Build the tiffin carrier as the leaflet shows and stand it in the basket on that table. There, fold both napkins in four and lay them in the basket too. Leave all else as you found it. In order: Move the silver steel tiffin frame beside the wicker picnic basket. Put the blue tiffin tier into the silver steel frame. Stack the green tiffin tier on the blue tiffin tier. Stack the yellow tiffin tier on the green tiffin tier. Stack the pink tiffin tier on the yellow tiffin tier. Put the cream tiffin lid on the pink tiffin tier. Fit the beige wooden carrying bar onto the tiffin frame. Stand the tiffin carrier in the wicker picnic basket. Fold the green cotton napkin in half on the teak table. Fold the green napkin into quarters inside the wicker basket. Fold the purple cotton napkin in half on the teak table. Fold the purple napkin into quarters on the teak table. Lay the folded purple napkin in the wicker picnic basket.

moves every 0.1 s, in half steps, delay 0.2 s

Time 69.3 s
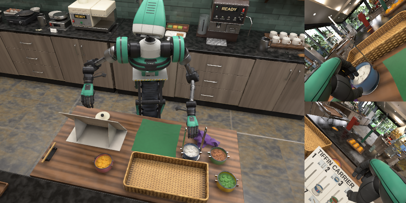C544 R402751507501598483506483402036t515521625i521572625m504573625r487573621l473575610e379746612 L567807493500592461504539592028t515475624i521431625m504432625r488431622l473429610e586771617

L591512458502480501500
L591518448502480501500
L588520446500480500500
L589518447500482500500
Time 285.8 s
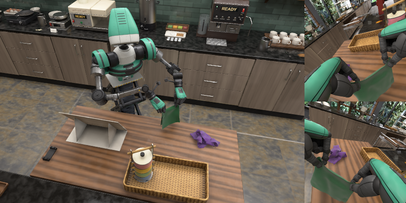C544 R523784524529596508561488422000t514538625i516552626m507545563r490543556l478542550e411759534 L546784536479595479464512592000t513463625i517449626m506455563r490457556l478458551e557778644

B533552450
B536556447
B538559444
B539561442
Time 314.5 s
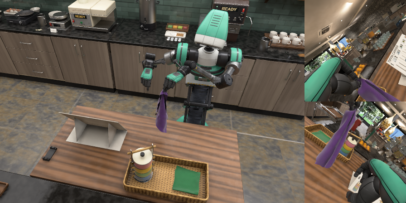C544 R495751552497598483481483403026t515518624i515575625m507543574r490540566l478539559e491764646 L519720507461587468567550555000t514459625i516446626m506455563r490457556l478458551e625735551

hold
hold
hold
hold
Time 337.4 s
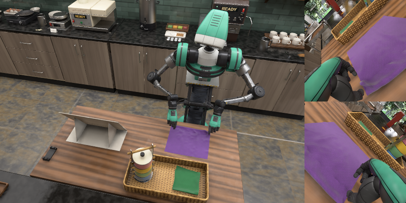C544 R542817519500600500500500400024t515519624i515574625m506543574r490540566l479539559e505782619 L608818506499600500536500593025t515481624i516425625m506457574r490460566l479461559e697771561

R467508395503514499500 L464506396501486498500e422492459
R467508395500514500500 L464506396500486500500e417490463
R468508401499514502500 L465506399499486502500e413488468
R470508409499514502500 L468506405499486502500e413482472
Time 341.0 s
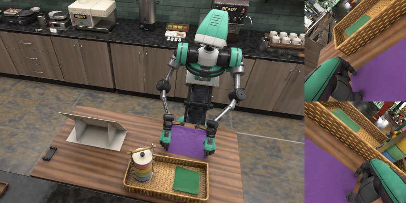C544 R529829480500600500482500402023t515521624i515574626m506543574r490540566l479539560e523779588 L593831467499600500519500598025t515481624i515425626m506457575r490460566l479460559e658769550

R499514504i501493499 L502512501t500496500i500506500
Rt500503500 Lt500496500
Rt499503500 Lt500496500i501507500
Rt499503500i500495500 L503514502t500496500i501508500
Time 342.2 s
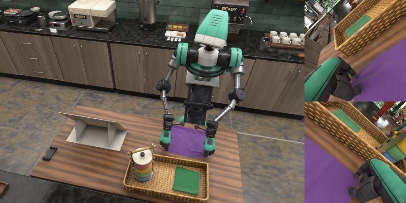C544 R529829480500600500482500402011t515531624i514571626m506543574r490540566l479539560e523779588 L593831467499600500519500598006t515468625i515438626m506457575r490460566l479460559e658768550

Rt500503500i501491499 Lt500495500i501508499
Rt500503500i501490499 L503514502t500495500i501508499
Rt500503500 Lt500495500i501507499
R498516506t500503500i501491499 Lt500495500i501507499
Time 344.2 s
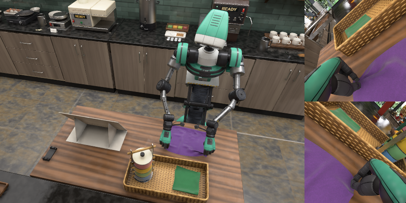C544 R529829480500600502482502402000t514544624i517552626m506543571r490540563l479539556e523778588 L592830468500600502519499598000t514461625i516447626m506456564r490459558l479459552e659768550

R510458500m500500497r500500497l500500498 L489458502r500499499l500499499
R506476499m500500497r500500497l500500498 L493476503r500499499
Rm500500497l500500498 Lr500498499
R501500498t503512495i502486494m500500497r500501498
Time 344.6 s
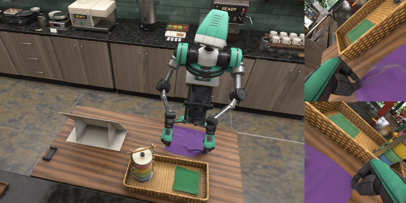C544 R531822480500600502482502402000t513544624i517552626m506544567r490540559l479539554e523777587 L591823468500600501519499598000t514461625i516447626m506455563r490458556l478458551e659766549

Rm500501498r499502499l500501499
Rt503513495i502484494l500501500
Rt502510496i501488496m500501498r500501498l500501498
Rt501503498i499495498m500501498r500501498
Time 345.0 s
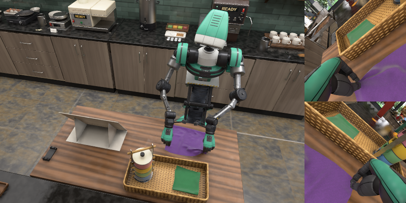C544 R531822479500600502482502402000t514544624i519552626m506544564r490541557l479540552e523777587 L590823468500600502519498598000t514461625i516447626m506455563r490457556l478458551e659766549

Rt500502499i498497499m500500501r500501500l500500501
R502500501t500502499i499498499m500499504r500500504l500500503
Rt500503499i500499500m500499507r500499505l501499505
Rt501505498i501497499r500499504l501499503
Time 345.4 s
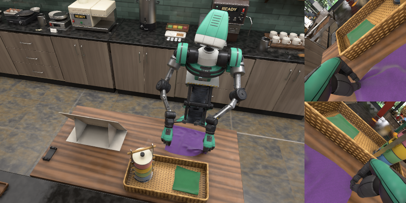C544 R531822479500600502482502402000t514540624i518551626m506544564r490542558l478541552e523777587 L590823468500600502519498598000t514461625i516447626m506455563r490457556l478458551e659766549

Rt500503499i500499500r500499503l501499502
Rt501505498i501497499r500500501l500500501
Ri501498499
Rt500501499i500502500
Rt500488500i498514502m500500502r500500502l500500502
Rt500477500i499526502m500500504l500499503
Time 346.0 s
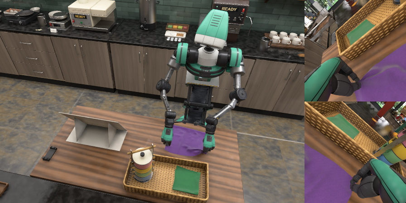C544 R531822480500600502482502402000t514540624i519550625m506544570r490541562l479540556e523777587 L590823468500600502519498598000t514461625i516447626m506455563r490457556l478458551e659766549

Rt500477500i497528501m500500504
Ri498521499r500500502
Rt500495500i498507498
Rt501499500
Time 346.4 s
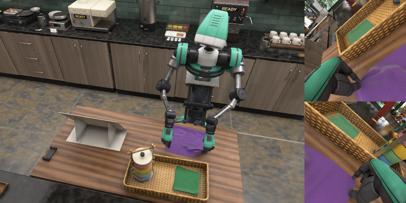C544 R531822480500600502482502402026t514519624i516575627m506544573r490541564l478539559e523777587 L590823468500600502519498598000t514461625i516447626m506455563r490457556l478458551e659766549

Ri500497499r500499501
Rt501501500
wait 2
R499506502
R494524505497500501500
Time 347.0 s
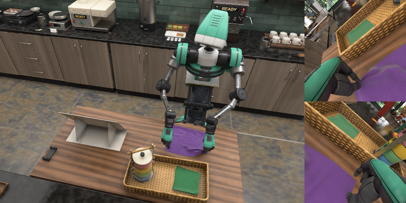C544 R531822480500600502482502402029t515517624i515577626m506544574r490540566l478539559e523777587 L590823468500600502519498598000t514461625i516447626m506455563r490457556l478458551e659766549

R492540509
R490544510
R493540507498500499500
R495528504
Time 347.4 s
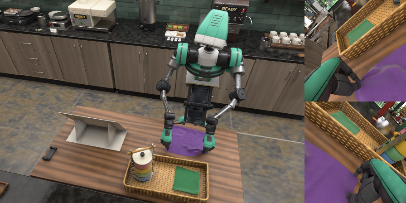C544 R530828481500600501482501402029t515517624i515577626m506544574r490540566l478539559e523779589 L590823468500600502519498598000t514461625i516447626m506455563r490457556l478458551e659766549

R498522506
R498520506i499501500
R498518503
R498516503
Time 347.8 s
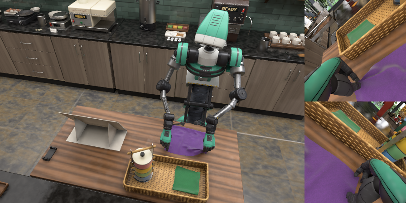C544 R530829481500600498482498402027t515518624i515576625m506544574r490540566l478539559e523780590 L591823468500600501519499598000t514461625i516447626m506455563r490457556l478458551e659766549

Rt501500501
Ri500501500
hold
R498516503502502501500i500501500
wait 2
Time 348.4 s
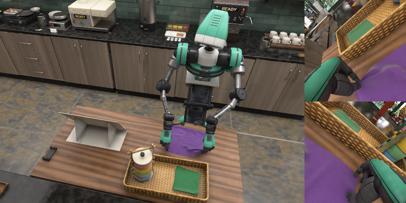C544 R530829481501600499482499402027t515518624i515576625m506544574r490540566l478539559e523780589 L591823468500600502519499598000t514461625i516447626m506455563r490457556l478458551e659766549

Rt500504500i500497500
R499514504t500505500i500496500
hold
R498514503t500505500i500496500
Rt500505500i500496500
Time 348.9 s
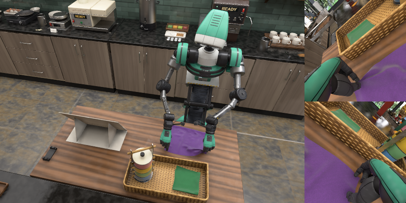C544 R530829481500600499481499402025t515519625i515575625m506544574r490540566l478539559e523780590 L591823468500600502519499598000t514461625i516447626m506455563r490457556l478458551e659766549

Rt500506500i500496500
R499512502i500495500
Rt500503500i500495500
Rt500501500i500495500
Ri500495500
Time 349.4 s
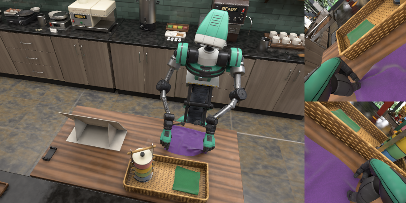C544 R530829481500600500481500402021t515522625i515571625m506544574r490540566l478539559e523780590 L591823468500600502519499598000t514461625i516447626m506455563r490457556l478458551e659766549

Ri500494500
Ri500494500
R498514503i501493499
Ri501492499
Ri501491499
hold
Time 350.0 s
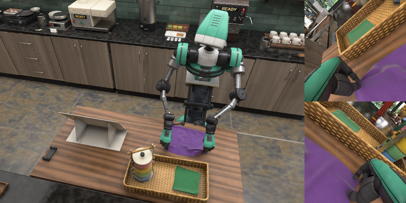C544 R530829481500600499481499402017t515521625i515564625m506544574r490540566l478539559e523780590 L591823468500600502519499598000t514461625i516447626m506455563r490457556l478458551e659766549

R498512503i500495500
Ri501495500
Ri501495500
Ri501494500
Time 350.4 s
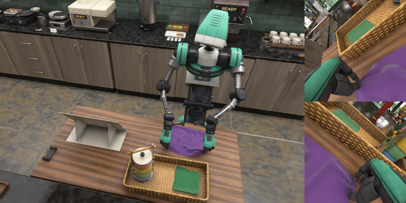C544 R530829481500600499481499402015t515522625i516559626m506544574r490540566l478539559e523780590 L591823468500600502519498598000t514461625i516447626m506455563r490457556l478458551e659766549

R499514504i501493499
Ri501492499
Ri501491498
hold
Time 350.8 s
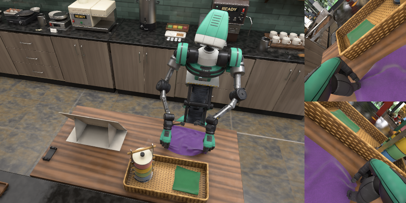C544 R530829481500600499481499402012t515522625i516554626m506544574r490540566l478539559e523780590 L591823468500600502519499598000t514461625i516447626m506455563r490457556l478458551e659766549

Rt500504500i500499500
Rt501513498i502492497m500500499r500501499l501501499
Rt502521495i503485493m500500497r500500497l501501497
R499512502t502525493i503481490
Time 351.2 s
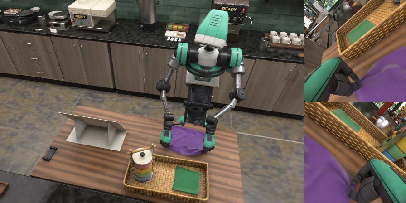C544 R530829481500600500481500402006t515524625i517547624m506544574r490540566l479539559e523780590 L591823468500600502519499598000t514461625i516447626m506455563r490457556l478458551e659766549

Rm500500497r500500497
Rt502520494i503484492m500500497r500500497l500500498
Rm500500497l500500498
Rm500500497r500500497l500500498
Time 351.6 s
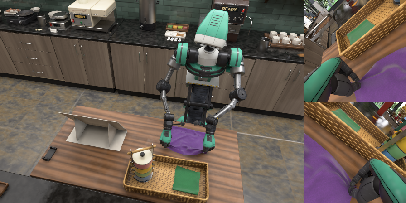C544 R530830481500600500481500402000t515531623i518545623m506544570r490540562l479540556e523780590 L591823468500600502519499598000t514461625i516447626m506455563r490457556l478458551e659766549

Rt502521494i503483491m500500497r500500497l500501498
R499504502m500500497l500501498
R504486501m500500497r500501497l500501498
R508468498m500500497l500501498
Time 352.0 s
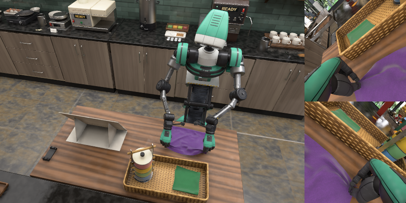C544 R530829481500600500481500402000t515531624i518545624m506544566r491540559l479541553e523780590 L591823468500600502519499598000t514461625i516447626m506455563r490457556l478458551e659766549

R509454497m500501498
R511458498r499501499
R507476500m500501499
R503492499r499502499
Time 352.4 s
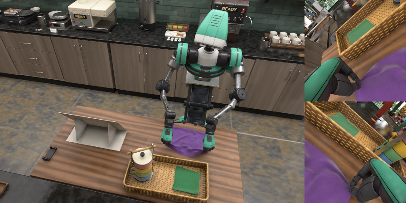C544 R532822481500600500481500402000t514532624i518545624m506545563r490541557l478542551e522779589 L590823468500600502519498598000t514461625i516447626m506455563r490457556l478458551e659766549

hold
hold
hold
hold
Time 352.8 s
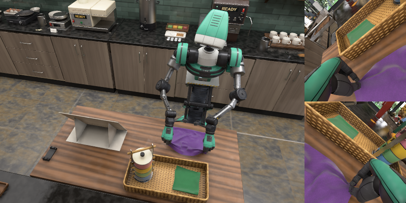C544 R532821481500600500481500402000t514532624i518545624m506545562r490543556l478542551e522779589 L590823468500600502519498598000t514461625i516447626m506455563r490457556l478458551e659766549

R500478500498498499500 L502476501497500501500
R501452498496498499500 L503452499494502501500
R503422495493496500500 L505422496493504503500
R506406495492496502500 L507404497492504502500
R505394493492494502500 L505390496491504503500e530468484
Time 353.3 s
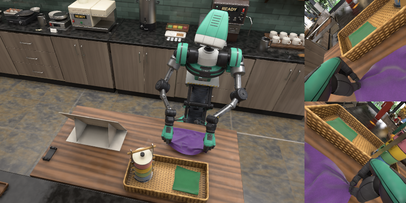C544 R532815480500600498482498402000t514532624i518545624m506545562r490543556l478542551e520777589 L591817468499600499520501598000t514461625i516447626m506455563r490457556l478458551e662765548

R505394493490494500500 L505390496491504503500e527464485
R505394493487494501500 L508392496489506502500
R506394492487494501500 L508392496489506502500
R506394492487494501500 L508392496488506504500
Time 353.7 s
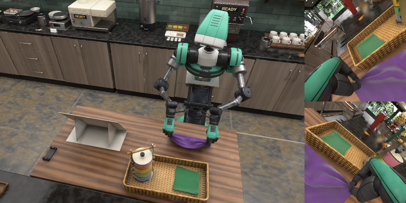C544 R533793479500600490486490401000t514532624i518545624m506545562r490543556l478542551e518773587 L592795466497600492523509597000t514461625i516447626m506455563r490457556l478458551e668758545

R507394490486492500500t503520493 L509390494485506504500
R507396490484492502500 L510392492483508503500
R508396488482490502500 L513394492482510505500e523464491
R511400488477488501500e491472489 L516398491477512506500
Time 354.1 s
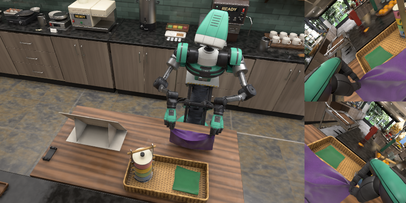C544 R534771477500598480491480402000t514532624i518545624m506545562r490543556l478542551e517767583 L593772465494598482527519594000t514461625i516447626m506455563r490457556l478458551e672752543

R513412485473488501500 L517408490473512508500
R510440485474488502500 L516438491476510508500
R507472490480490501500 L513470492482508505500
R503494495 L506494495489506502500
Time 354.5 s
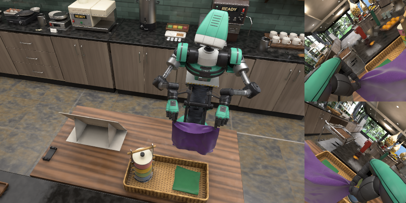C544 R537752473500593464499464407000t514532624i518545624m506545562r490543556l478542551e515762581 L596752462487593466533536587000t514461625i516447626m506455563r490457556l478458551e678748543

hold
R500498500498500499500
hold
hold
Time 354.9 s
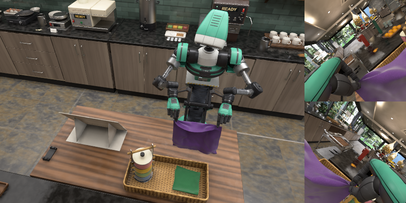C544 R537750472501591458503458409000t514532624i518545624m506545562r490543556l478542551e515763582 L597750461484591461535542583000t514461625i516447626m506455563r490457556l478458551e680749544

R500500500
L502498501
hold
hold
